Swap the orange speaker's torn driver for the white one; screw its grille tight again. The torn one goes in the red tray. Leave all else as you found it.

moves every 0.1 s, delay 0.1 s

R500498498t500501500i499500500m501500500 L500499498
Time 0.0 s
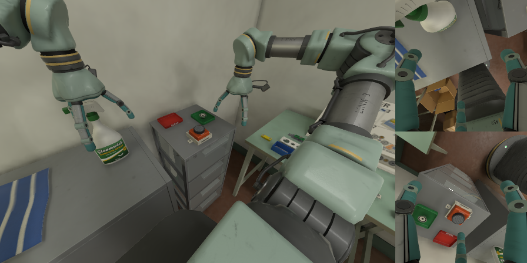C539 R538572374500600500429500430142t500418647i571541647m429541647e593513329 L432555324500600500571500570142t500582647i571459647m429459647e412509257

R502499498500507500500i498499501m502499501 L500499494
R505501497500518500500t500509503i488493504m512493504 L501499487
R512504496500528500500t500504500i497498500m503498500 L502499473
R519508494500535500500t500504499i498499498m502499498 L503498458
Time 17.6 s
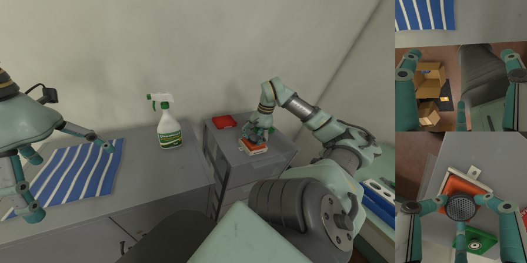C539 R568606370500600500464500593052t500466646i529517646m470517646e612569321 L435555288500600500571500570142t500582647i571459647m429459647e392508233

R499498499500422500500
R500498499500422500500
R500498499500422500500
R500498499501422500500e500489501
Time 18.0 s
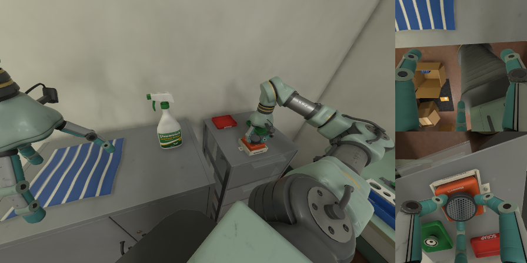C539 R567606370500600500408500539052t500466646i529517646m470517646e614563320 L435555289500600500571500570142t500582647i571459647m429459647e392507234

R500497499501422500500
R500497499501422500500m525487490
R500497499501422500500
R500498499501422500500e499490501
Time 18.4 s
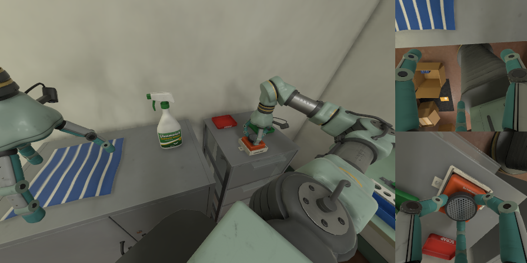C539 R567605370500600500413500451052t500466646i529517646m470517646e614558319 L435554289500600500571500570142t500582647i571459647m429459647e392507233

R500498499501422500500
R500498499501421500500
R499498499500421500500e500491501
R499498499500421500500
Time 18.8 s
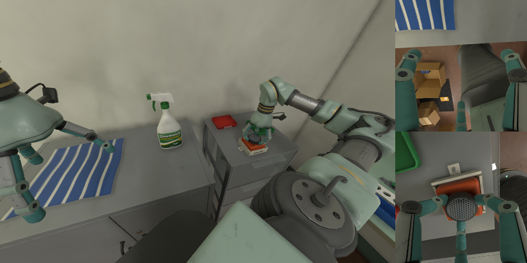C539 R567605371500600500466500406052t500466646i529517646m470517646e615556319 L435555289500600500571500570142t500582647i571459647m429459647e392508234

R499497499500422500500
R499497499501422500500e500492500
R499497498501422500500
R500498498501422500500m526487489
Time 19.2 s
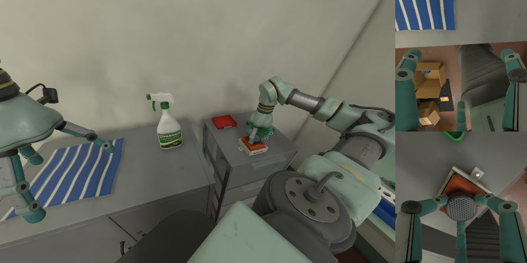C539 R567605371500600500545500411052t500466646i529517646m470517646e615553319 L435555288500600500571500570142t500582647i571459647m429459647e392508233

R500498498500422500500e499492501
R500497498500422501500
R500497499500422501500
R500497499500422501500e499494501
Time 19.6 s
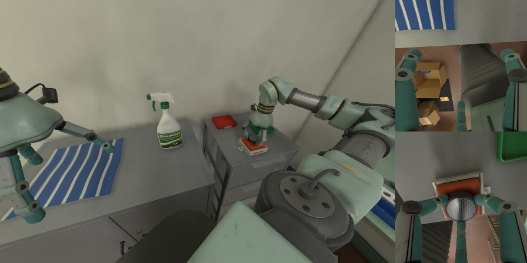C539 R567605370500600500598500480052t500466646i529517646m470518646e615550318 L435555288500600500571500570142t500582647i571459647m429459647e392508233

R499498499500421500500
R499498498500421500500
R499498498500421500500
R500498498500422500500e500492499
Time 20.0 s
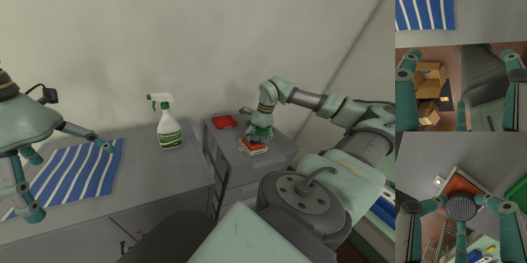C539 R567605371500600500581500558052t500466646i529517646m470518646e615547318 L435555288500600500571500570142t500582647i571459647m429459647e392508233

R500498498500422500500
R500497498500426500500
R500494499500444500500
R500490499
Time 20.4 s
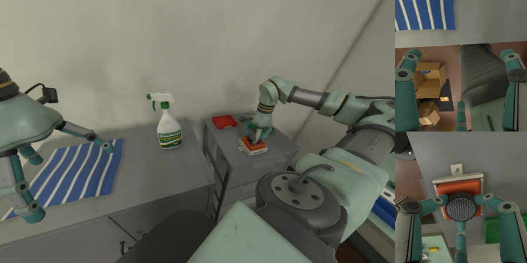C539 R567605370500600500516500599052t500466646i529517646m470518646e615544318 L435555288500600500571500570142t500582647i571459647m429459647e392507233

R500487499
R500486498
R500489498e500502501
hold
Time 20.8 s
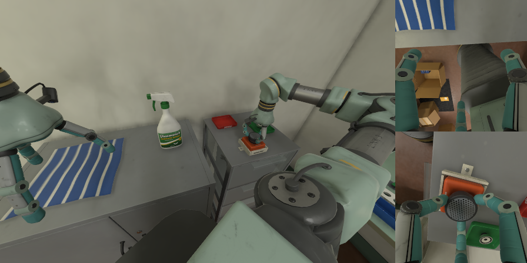C539 R567602370500600500496500600052t500466646i529517646m470518646e615543318 L435555288500600500571500570142t500582647i571459647m429459647e393507233

hold
hold
hold
Ri475487489m526488489
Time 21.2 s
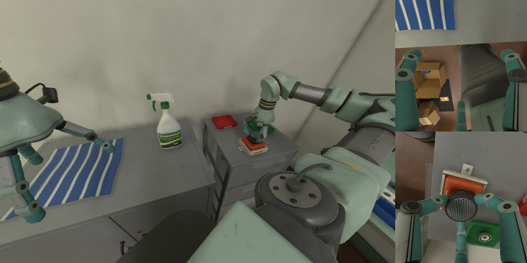C539 R567601370500600500496500600052t500466646i529517646m470518646e615544318 L435555288500600500571500570142t500582647i571459647m429459647e392507233

R499498499500503500500
R495494502500519500500
R489490508500539500500
R475490519500555500500
R461493530500564500500
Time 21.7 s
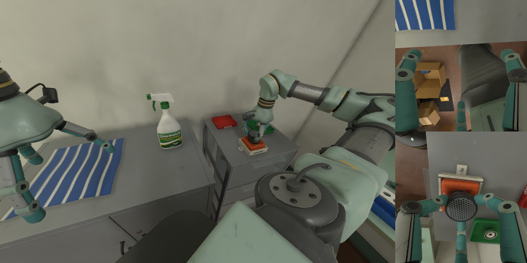C539 R565599373500600500525500597052t500466646i529517646m471518646e613545321 L435555289500600500571500570142t500582647i571459647m429459647e392508234

R451497538500567500500
R446501541500568500500
R450514537500568500500t500518494i475488490m525487490
R458528531501569500500
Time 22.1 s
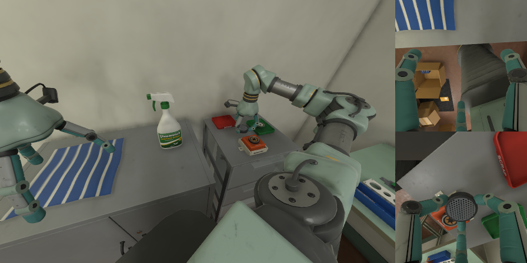C539 R550600384500600499581500558052t500466646i529517646m470518646e600552336 L435555288500600500571500570142t500582647i571459647m429459647e393507233

R472541519501569500500
R485545510501566500500
R495540503501550500500
R499529500501531501500t500514496i480490493m520490493
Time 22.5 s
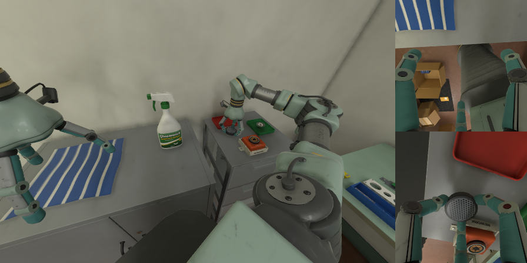C539 R543611389500600500600500501052t500467646i529517646m470518646e595556341 L435555288500600500571500570142t500582647i571459647m429459647e393507233

R500517498t500505498i493497498m507496498
Rt500499500i501500500m499500500
R500502498500502500500t500498500i502501500m498501500
Rt500497500i502501500m498501500
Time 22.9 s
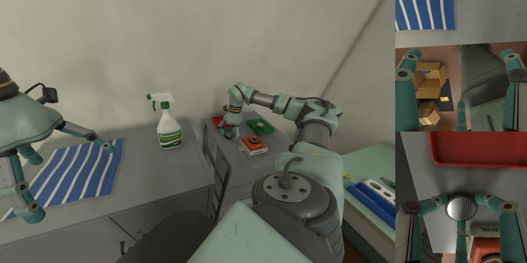C539 R543617389500600500598501482056t500464646i531518646m469519646e595557341 L435555288500600500571500570142t500582647i571459647m429459647e393507233

Rt500496500i503502500m497502500
Rt500492500i507504500m493504500
R500499499t500494500i508505500m492504500
Ri508505500m492503500
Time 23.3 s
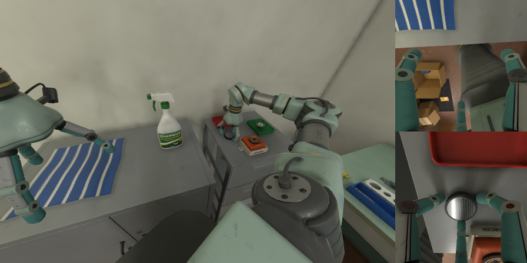C539 R543617389500600500598500482068t500457646i536521646m464522646e595557341 L435555288500600500571500570142t500582647i571459647m429459647e393507233

Ri506503500m494502500
hold
Ri503501501m498501501
Ri502501501
Ri501500501m500500501
Ri500500501m501500500
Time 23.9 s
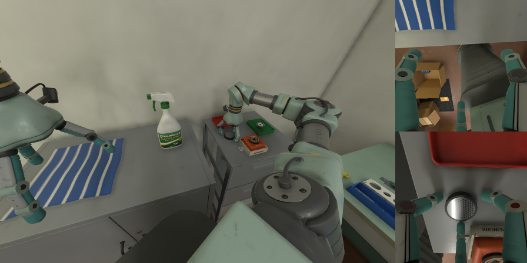C539 R543617390500600500598500482076t500456646i541524647m459523647e595557342 L435555288500600500571500570142t500582647i571459647m429459647e393507234

Ri499499500
Ri498499500m502499500
R500498498m502499500
R500492498i497499500m503499500
R501483498i497498500m503499500
R505469495i498499500
R510458490m500499500
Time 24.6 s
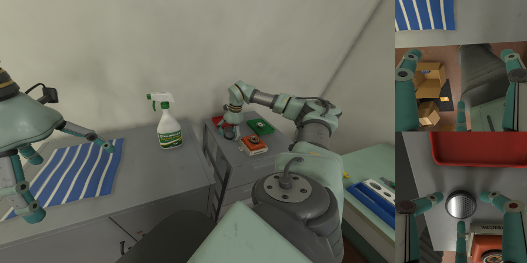C539 R543613389500600500598500482072t500456646i538522647m462522647e595557341 L435555288500600500571500570142t500582647i571459647m429459647e393507233

R514459487
R514467487
R511480490
hold
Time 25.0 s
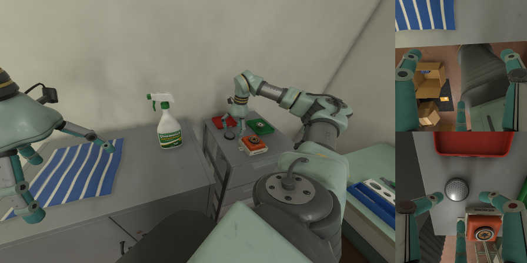C539 R547603386500600500598500482072t500456646i538522647m462522647e598553338 L435555288500600500571500570142t500582647i571459647m429459647e393507233

hold
hold
hold
hold
Rt500499501m500501500
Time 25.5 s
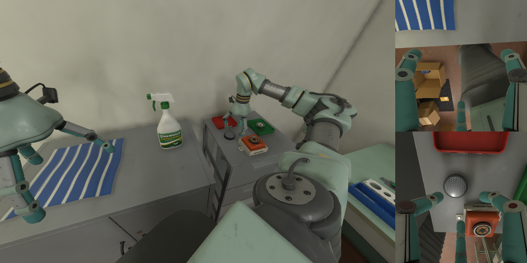C539 R548602386500600500598500482072t500456646i538522647m462522647e599553338 L435555288500600500571500570142t500582647i571459647m429459647e393507233

Rt500494502i505503501m495503501
Rt500485504i515509503m485509503
Rt500473502i524514502m476514502
Rt500472499i525514499m475514499
Rt500479497i519511497m481511497
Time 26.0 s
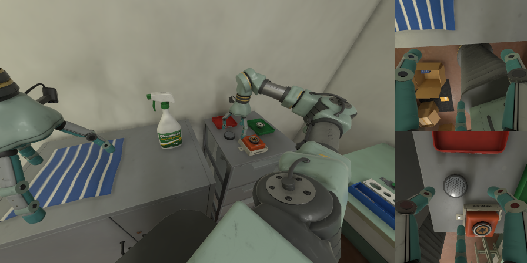C539 R548602386500600500598500482115t500434650i557533650m443533650e599553338 L435555288500600500571500570142t500582647i571459647m429459647e393507233

Ri510506497m490506497
Rt500495498
hold
R500498499500502500500t500504500i497498500m503498500
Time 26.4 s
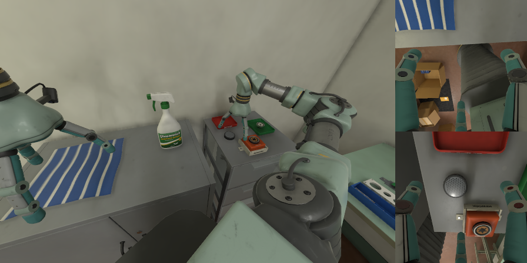C539 R548602386500600500598500482142t500419647i571541647m429541647e599553338 L435555288500600500571500570142t500582647i571459647m429459647e393507233

R501498498500515500500t500508500i496497500m504498500
R502498497500531500500t500510500i493496500m507496500
R504498496500544500500t500506500i497498500m503499500
R505498494500550500500t500503501i494496502m507496502
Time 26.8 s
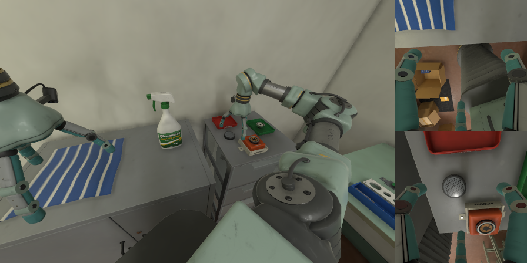C539 R548602385500600500591500459130t500429647i564537647m436537647e599553337 L435555288500600500571500570142t500582647i571459647m429459647e393507233

R508498492500552500500t500498500i498499500m502499500
R510498490500553500500t500506499i492495499m508495499
R513498488500554500500t500509500i493496499m507496499e510497490
R514498487500554500500t500509500i492496499m508495499e512497489
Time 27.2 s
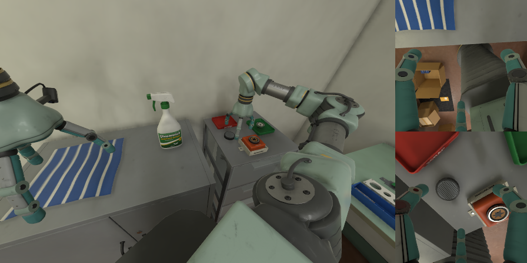C539 R550602384500600500563500422118t500432647i558533647m442533647e601551336 L435555288500600500571500570142t500582647i571459647m429459647e393507233

R516497486500554500500t500507500i491495500m509494500e512497487
R517497484500554500500t500506500i490494500m510494500e513498486
R518497484500554500500t500506500i490494500m510494500e513498485
R518498483500554500500t500507500i490494500m510494500e513498484
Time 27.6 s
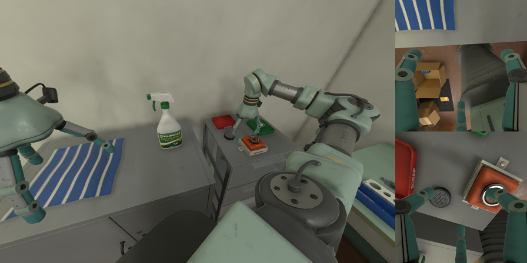C539 R556602379500600500504500400092t500442647i546526647m454526647e606550330 L435555288500600500571500570142t500582647i571459647m429459647e392508233

R519497484500554500500t500507500i491495498m509495498
R518498484500554500500t500508499m507497497
R519498484500554500500t500508500i496498497m504498497
R518498484500554500500t500511495i492495490m508496490
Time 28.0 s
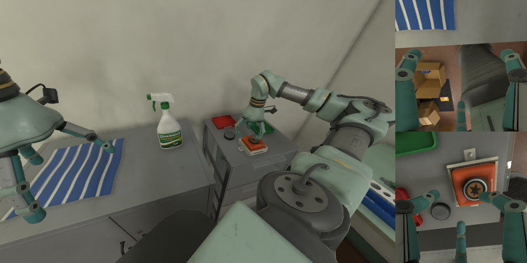C539 R561602375500600500450500413072t500452646i537521645m464521644e611549325 L435555288500600500571500570142t500582647i571459647m429459647e392508233

R517498484500554500500t500512491i491495488m509495489
R516499486500554500500t500512488i496498494m504498494
R512503489500554500500t500506493i497499496m502498496e507507490
R508507492500554500500t500501498m501499498
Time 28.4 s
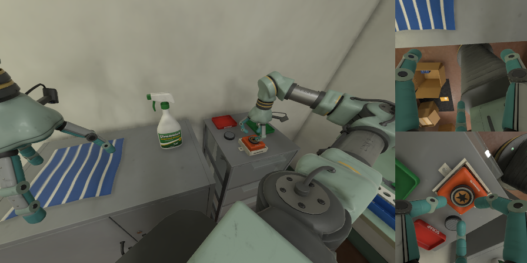C539 R566602372500600500415500447051t500466636i529517635m472517635e613549320 L435555288500600500571500570142t500582647i571459647m429459647e392508234

R504508496500554500500t500499500
R501508497499552500500t500501498
R500507498500543500500t500503499i497498498m503498498
R500506498500531500500t500506498i493495496m507496496
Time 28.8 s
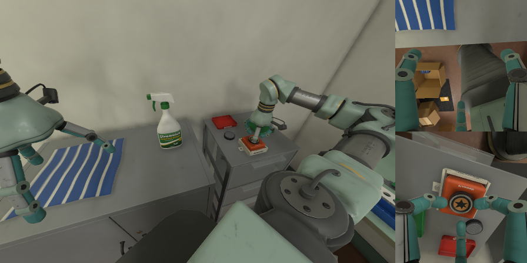C539 R567604371500600500400500500048t500467634i527516633m473515633e615551319 L435555289500600500571500570142t500582647i571459647m429459647e392508234

R500506499t500501499i501500500m500501500
R500506499m497502502
R500506499500503501500
R500505499m498501501
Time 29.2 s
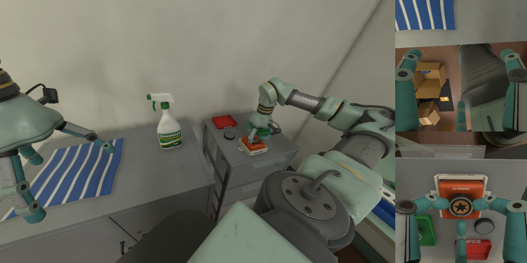C539 R567607371500600500402500520046t500469633i527515632m474516633e615552319 L435555288500600500571500570142t500582647i571459647m429459647e392508234

R500503498
hold
hold
hold
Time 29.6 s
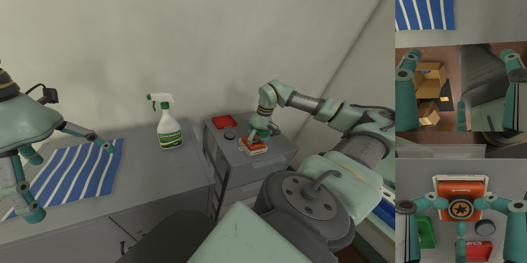C539 R567608370499600500402499521047t500468633i527516632m473516633e615552318 L435555288500600500571500570142t500582647i571459647m429459647e392508234

hold
Rt500508500i493496500m505497500
Rt500511500i491495500
Rt500506500i496498500
Rt500500499m501499500
Rt500503496i495496496m506496496
